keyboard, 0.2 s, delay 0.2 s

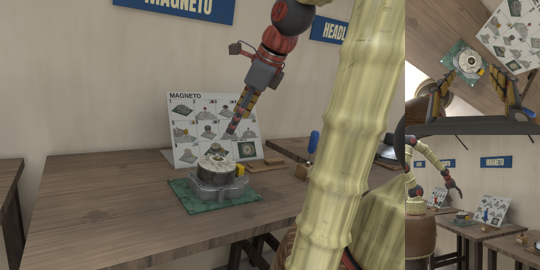R 108 149 643, -22 89 41, 36 -32 88, 90. Base. Camera 405, 3 30 95, 100 -10 0

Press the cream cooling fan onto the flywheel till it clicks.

esc
